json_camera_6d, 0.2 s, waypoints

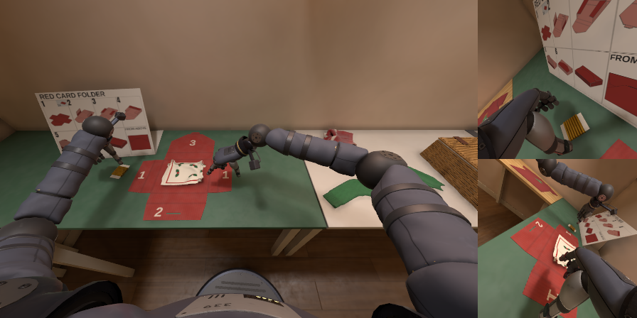R -61 57 625, -12 66 74, -99 -8 -9, 72, tips 15 -12 123, 16 105 124, 6 44 75, -10 40 66, -21 39 60. L -533 4 659, -2 66 75, 98 17 -13, 75, tips 15 -2 125, 21 -92 125, 4 -91 125, -12 -92 121, -27 -93 108. Base. Camera 580, 0 -66 -75
{"right": {"position": [-0.061, 0.057, 0.625], "rotation": [0.000, 0.748, -0.664, -0.993, -0.080, -0.090], "gripper": 0.072, "thumb": [0.015, -0.012, 0.123], "index": [0.016, 0.105, 0.124], "middle": [0.006, 0.044, 0.075], "ring": [-0.010, 0.040, 0.066], "little": [-0.021, 0.039, 0.060]}, "left": {"position": [-0.533, 0.004, 0.659], "rotation": [0.212, -0.733, 0.646, 0.977, 0.170, -0.127], "gripper": 0.075, "thumb": [0.015, -0.002, 0.125], "index": [0.021, -0.092, 0.125], "middle": [0.004, -0.091, 0.125], "ring": [-0.012, -0.092, 0.121], "little": [-0.027, -0.093, 0.108]}, "base": [0.000, 0.000, 0.000]}

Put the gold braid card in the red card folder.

{"right": {"position": [-0.059, 0.059, 0.626], "rotation": [-0.001, 0.749, -0.663, -0.993, -0.082, -0.090], "gripper": 0.069, "thumb": [0.015, -0.007, 0.124], "index": [0.015, 0.103, 0.125], "middle": [0.006, 0.044, 0.075], "ring": [-0.010, 0.040, 0.066], "little": [-0.021, 0.039, 0.060]}, "left": {"position": [-0.533, 0.006, 0.662], "rotation": [0.211, -0.733, 0.646, 0.977, 0.170, -0.127], "gripper": 0.074, "thumb": [0.015, -0.002, 0.125], "index": [0.021, -0.092, 0.125], "middle": [0.004, -0.091, 0.126], "ring": [-0.012, -0.093, 0.121], "little": [-0.028, -0.093, 0.107]}, "base": [0.000, 0.000, 0.000]}
